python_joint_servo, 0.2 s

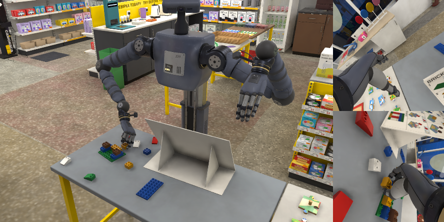R joints 19 65 -82 119 -18 -22 17, 334 -191 25, 52 -8 -85, 16 99 0, 14, tips 15 26 124, 16 67 125, 6 44 69, -10 40 62, -21 39 56. L joints -3 67 48 119 78 -103 12, 381 476 443, 0 0 -100, -100 0 0, 96, tips 15 12 123, 21 -106 124, 4 -106 125, -13 -107 122, -28 -104 102. Torso joints 777. Base. Camera 1286 760 907, -73 -51 -45, -56 83 -2
right.servo_j([0.337, 1.139, -1.423, 2.075, -0.310, -0.378, 0.304])
right.gripper.move(0.014)
right.move_thumb(0.015, 0.026, 0.124)
right.move_index(0.016, 0.067, 0.125)
right.move_middle(0.006, 0.044, 0.069)
right.move_ring(-0.010, 0.040, 0.062)
right.move_little(-0.021, 0.039, 0.056)
left.servo_j([-0.050, 1.175, 0.840, 2.083, 1.354, -1.805, 0.210])
left.gripper.move(0.096)
left.move_thumb(0.015, 0.012, 0.123)
left.move_index(0.021, -0.106, 0.124)
left.move_middle(0.004, -0.106, 0.125)
left.move_ring(-0.013, -0.107, 0.122)
left.move_little(-0.028, -0.104, 0.102)
torso.move(0.777)
base.move(0.000, 0.000, 0.000)

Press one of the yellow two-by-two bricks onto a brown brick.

right.servo_j([0.368, 1.167, -1.438, 2.123, -0.268, -0.398, 0.281])
right.gripper.move(0.000)
right.move_thumb(0.017, 0.045, 0.119)
right.move_index(0.018, 0.048, 0.119)
right.move_middle(0.006, 0.044, 0.068)
right.move_ring(-0.010, 0.040, 0.059)
right.move_little(-0.020, 0.039, 0.054)
